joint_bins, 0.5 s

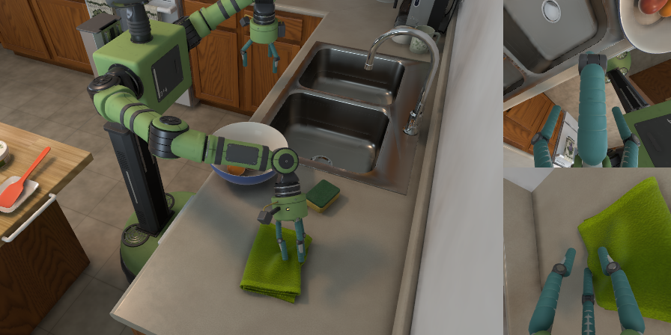R joints 98 28 -113 53 -115 73 108, 702 -378 62, 39 -55 -74, -91 -34 -23, 41. L joints 122 38 -88 104 -60 104 -110, 401 134 238, 0 0 -100, 0 -100 0, 102. Torso joints 704. Camera 819 -899 873, -29 65 -70, 92 40 -1

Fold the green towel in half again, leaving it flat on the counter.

153 146 137 154 142 151 113 102 128 128 128 128 128 128 128 255 128
